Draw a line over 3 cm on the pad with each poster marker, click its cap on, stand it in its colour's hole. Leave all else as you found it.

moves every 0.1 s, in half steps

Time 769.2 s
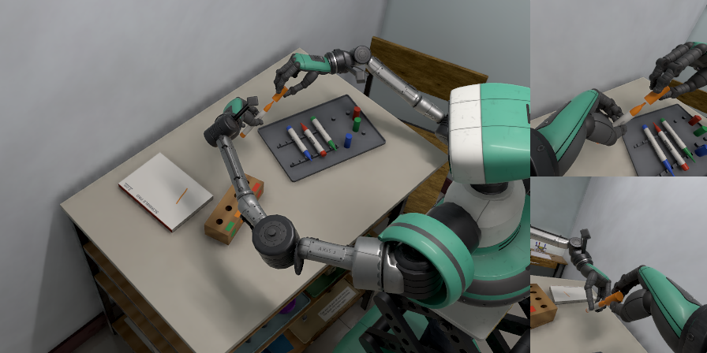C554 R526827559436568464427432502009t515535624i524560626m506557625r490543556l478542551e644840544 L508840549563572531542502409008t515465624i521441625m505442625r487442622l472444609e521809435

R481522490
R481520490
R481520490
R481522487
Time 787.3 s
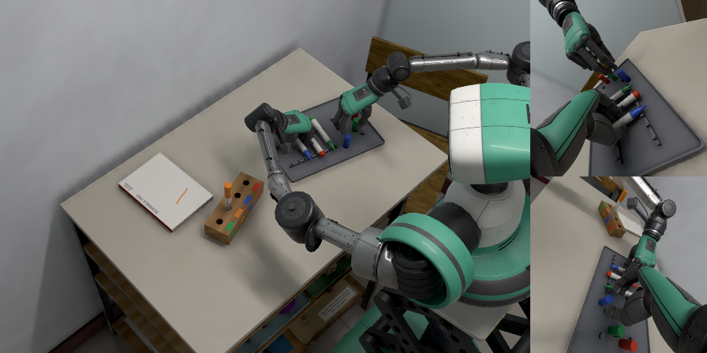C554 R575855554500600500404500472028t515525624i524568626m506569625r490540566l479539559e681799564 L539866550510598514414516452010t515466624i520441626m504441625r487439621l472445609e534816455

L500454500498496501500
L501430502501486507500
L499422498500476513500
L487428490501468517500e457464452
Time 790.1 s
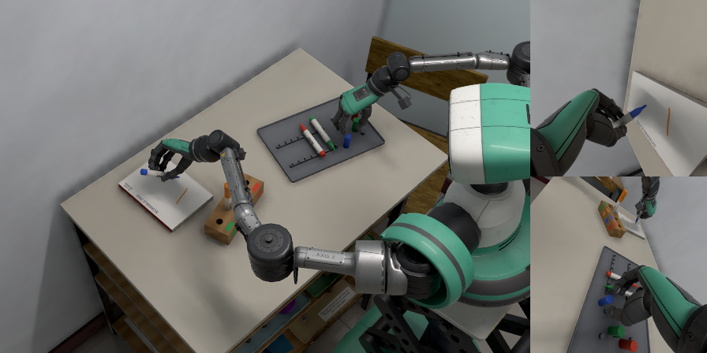C554 R575855554500600500404500472028t515525624i524568626m506569625r490540566l479539559e681799564 L448850507442572462554499416010t515466624i520441626m504441625r487440620l472445609e517804426

hold
hold
hold
Lt501481493i500515494
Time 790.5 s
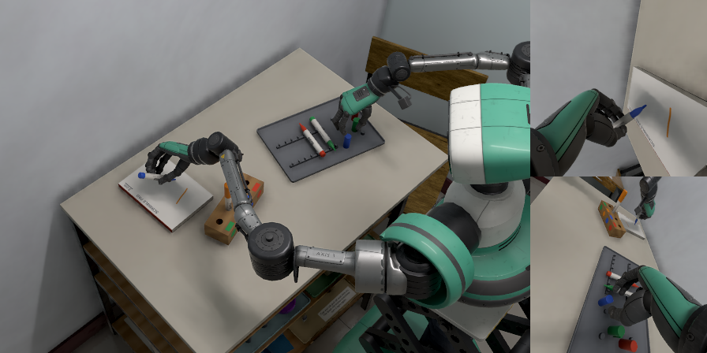C554 R575855554500600500404500472028t515525624i524568626m506569625r490540566l479539559e681799564 L447851506441571461556501417010t515466624i520441626m504441625r487440620l472445609e518805427

L500504500
R499504498500496500500 L498518501
R496508495500492500500 L497534503e503506510
R496514495500488500500 L496534501
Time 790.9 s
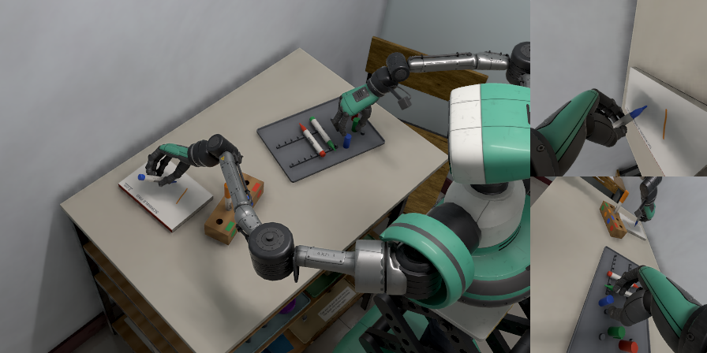C554 R575855554500600500405500469028t515525624i524568626m506569625r490540566l479539559e681800564 L446854506442571460556500417010t515466624i522442626m504441625r487440620l472445609e518806428

R495516497500488500500 L492522496
R497518497 L485510489
R499518498500496500500 L477504482
R500518500 L469500479
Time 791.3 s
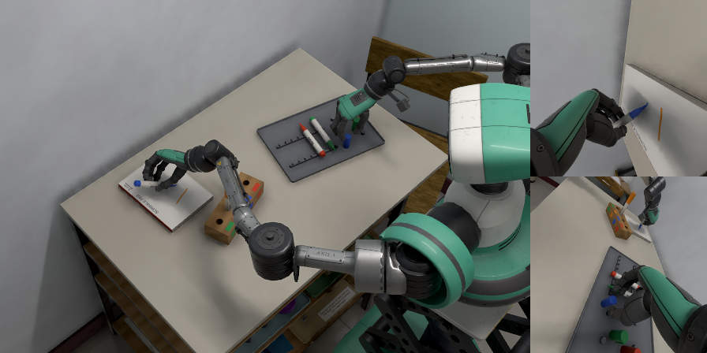C554 R574859553500600500407500464028t515525624i524568626m506569625r490540566l479539559e679801564 L444857505441571461556500417010t515466624i522442625m504441625r487440620l472445609e518806428

R500516500 L465502474
R500516500 L464502476
R500518500 L464502476
R500518500 L472500482
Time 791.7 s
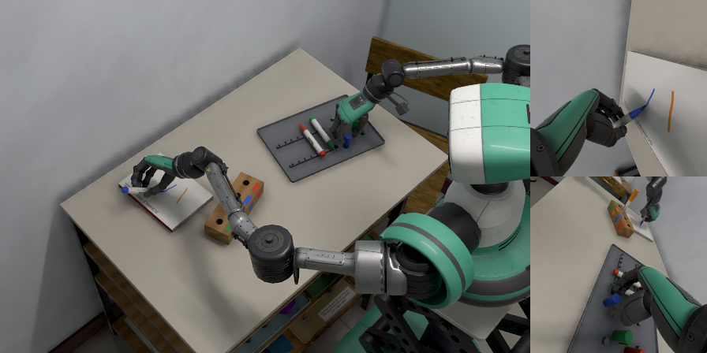C554 R574863553500600500407500463028t515525624i524568626m506569625r490540566l479539559e679802564 L436858500442571461556500417010t515466624i522442625m504440625r487440620l472445609e518807426

R500516500 L479498484
L487480490
L492462494498500501500
L499466498
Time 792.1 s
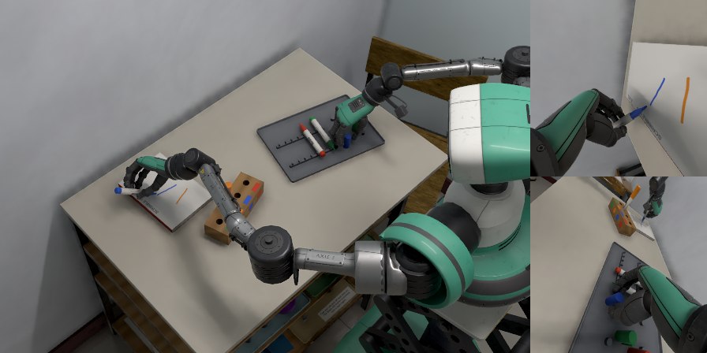C554 R574865553500600500407500464028t515525624i524568626m506569625r490540566l479539559e678803564 L433854498441571461556500417010t515466624i522442625m504441625r487440620l472445609e517805425

hold
L500498500
hold
hold
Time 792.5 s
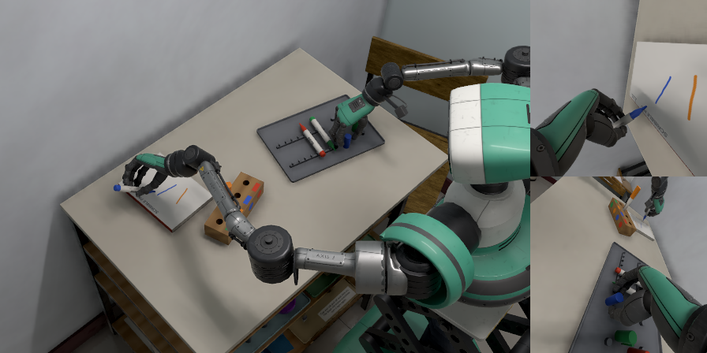C554 R574865553500600500407500464028t515525624i524568626m506569625r490540566l479539559e678803564 L433853498441570460556500417010t515466624i522442625m504441625r487440620l472445609e517805425

Rt500506500i500494500m500495500 L508478504508500491500t504471488i498518493m501510496r500501500
Rt500511500i500488500m500490500 L517458504514498480500t504469486i498519492m501511495r501502500
Rt500509500i500494500m500492501 L526446507519496473500t504468486i498520491l501501500
R502500499t501509498i499495499m500496499r500500499l500500499 L538456507521496472500i499521491m501512495e493478482
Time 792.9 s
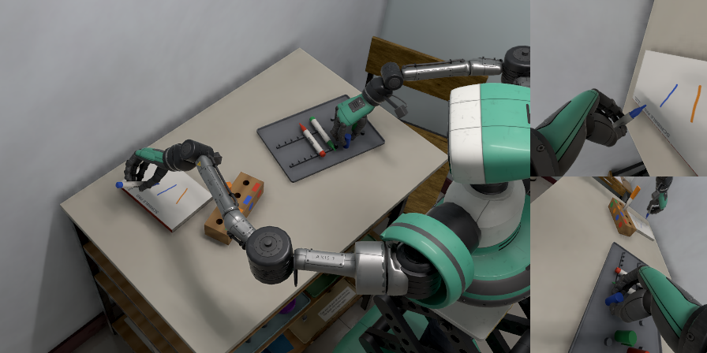C554 R574865553500600500407500464013t515533625i524561626m506561625r490540566l479539559e678803564 L436847499450580466557501418009t515466624i520441626m504441626r488441621l472445609e517802423

Rt502520492i498490496m499493496r500500497l500500498 L546468511522496471500e495482475
Rt503527488i497485494m499489494l500500497 L554480512523498468500
Rt503521492i498487495m500491496r500500497 L558488514523496468500t503467485i492518492m499511495r500504499
R500494500t503520492i498486495m500490496r500500497l501501498 L563492515522496471500
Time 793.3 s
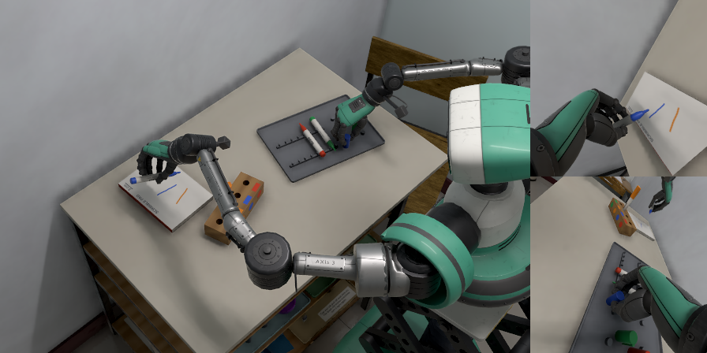C554 R574865553500600500407500463009t514536623i524561626m506560624r490540563l479540557e678803564 L447842502468593479559502419009t515467624i528445625m505441626r488439621l473446609e516800418

R500476500r500500497l501501498 L563494515522496471500
R500454500r500500497l501501498e504478502 L563494515521498469500t506467485
R503428500495500507500 L561494514523498468500
R499414498488500513500r500501497l500500498 L561494514523496468500
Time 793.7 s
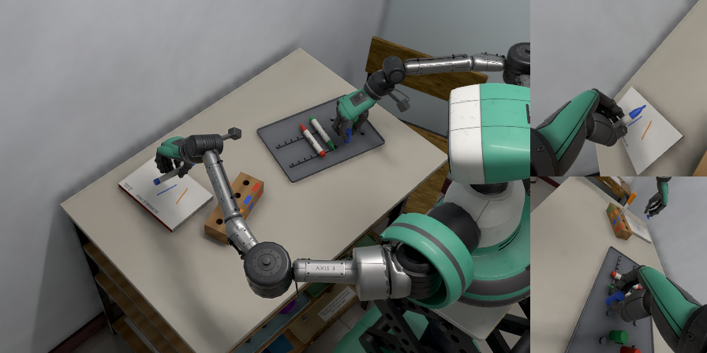C554 R574857553498600499407498464009t515536623i525560625m506559624r490540560l479541554e680800564 L461841506488599494561502421009t515467624i522443626m503442625r488442621l473446609e516801413

R475408492481500521500 L563496512521496469500
R447412484478500526500t504524490i496485494m500489495l500500498 L563496515522496471500
R424426475476500528500t504527488i496483493m499488494r499501498l500501498 L563496515524496469500
R410440471475500526500t505529486i496482492m499486493 L563498515523496468500e504508473
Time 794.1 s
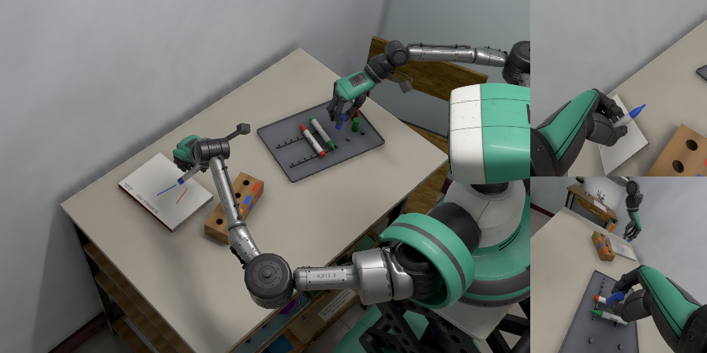C554 R565839550482597485409478466009t515536624i524560625m506559624r490541557l479541552e678800564 L474840510509599510564502423009t515467624i522442626m503442625r488442621l473446609e516804408

R405446468475500526500r499501499 L561498514521498469500e503506476
R403446469476500528500m500487494r500502499 L563496515522498471500
R405446468476500528500e432520500 L563498515524498469500
R405448468476500528500e428522495 L563498515523496468500
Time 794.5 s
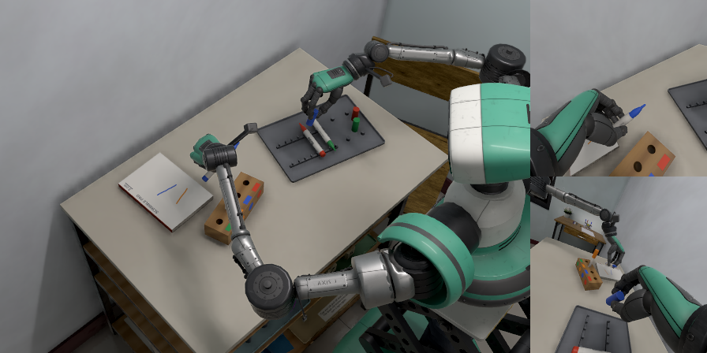C554 R544828543465588469415456471008t515537623i524561625m505559624r490543556l478542551e664803565 L488839514528592526565501424009t515467624i522442626m503442625r488442621l473446609e517806403

R405448468476502528500t504528487 L561498514521496469500
R408456468478502526500 L560496515521498472500
R425480469481502524500t504527488i497482493m500488494 L554500512518498475500
R447506474486502520500 L542498509516498479500
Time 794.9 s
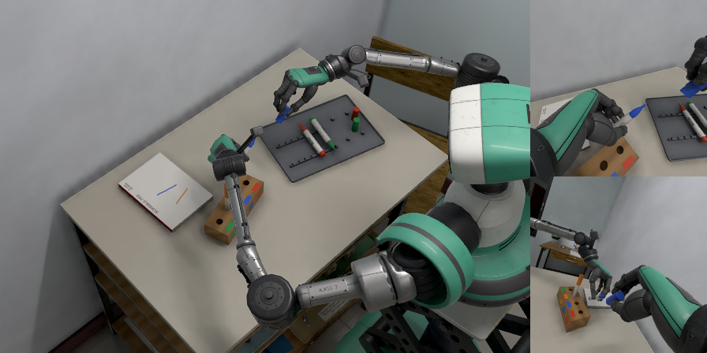C554 R525820536451575456424438479008t515537623i524561625m505559624r490543556l478542551e649810562 L500839517545580539567499426009t515466624i522442626m503442625r488442620l473446609e518809399

R474514485t503526488 L525498505
Rt502519493i497486495m501492497l500500499 L510498502503500495500
R500498500498500501500t502516494i498487495m501493497 L503498500
hold
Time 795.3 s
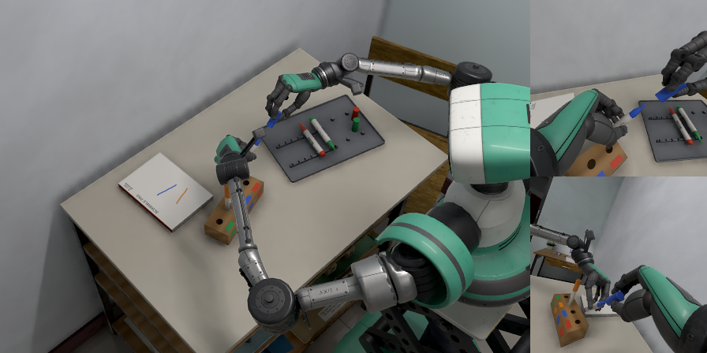C554 R522821534447571454427434482009t514536624i524560625m506559625r490543556l478542551e647814560 L503838518549576543567498426009t515466624i522442626m503442625r488442620l473446609e519810398

R502500499500500500500i498488496
R495506497500498500500
R481514493496496498500
R473524489495496497500t503519493i497488495
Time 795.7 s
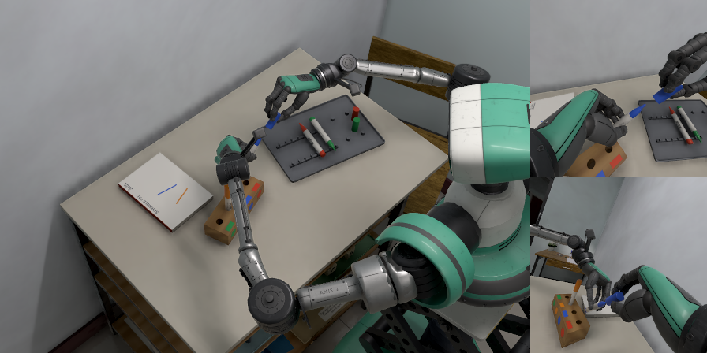C554 R521822533447571453427434482009t514535624i524560625m507559625r490543555l478542550e645815559 L503839518549576542567498426009t515466624i522442626m503442625r488442620l473446609e519810398

R474526485e473508489
R481526484e479510491
R483524483e484510490
R484524484t503520492i498487495m499492496e484512490
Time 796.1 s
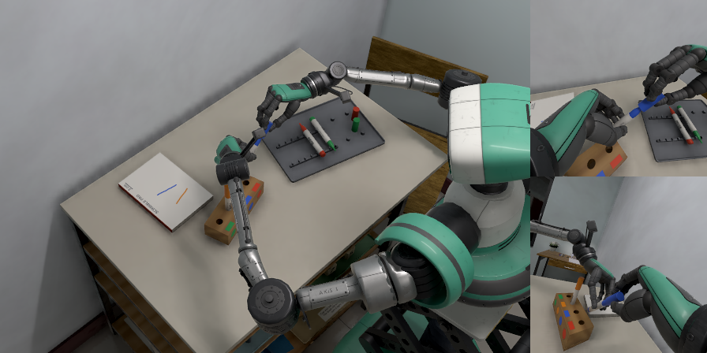C554 R516828530449570451427434482009t514535624i524560625m507559625r490543555l478542550e640818557 L503839518549576542567498426009t515466624i522442626m503442625r488442620l473446609e519810398

R483524483t503521492e484510490
R487524485e487512490 L501498502
R491518489i497487495e492510494 L504492505
R496514493e495508494 L507488505
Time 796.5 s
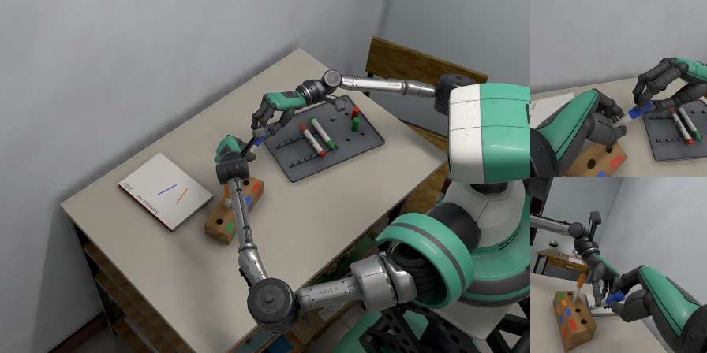C554 R513832527449570451427434482009t514536624i524560625m506559624r490543555l478542550e638820555 L503839518549576542567498426009t515466624i522442626m503442625r488442620l473446609e519810399

R497518490t504525490i497485495m500490496e495508494 L509482508
R495520488t505528487i497483493m500489495e494508492 L512476511i498521491m502511495
R496526485t505531485i496482492m500488494e494512492 L513476512
R496526485i496484494m499487494e492510494 L514474514t506467484i498520491m501510495
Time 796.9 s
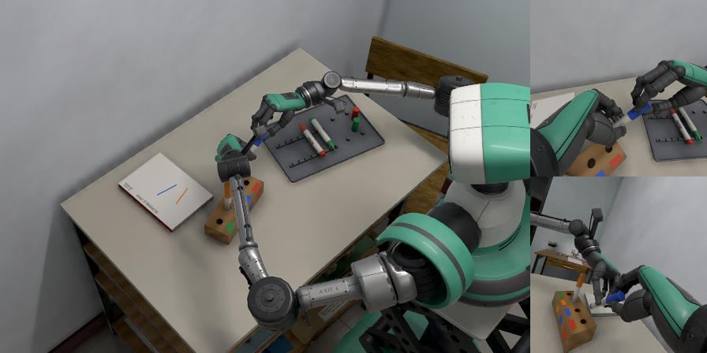C554 R513833527448570451427434483008t515536624i525559625m506559624r490543555l478542550e638820554 L503838518549577541568497427009t513466624i521442626m504442626r488442621l473446609e518810399

Rt504531485e492508494
hold
R496520485
hold
L509480511
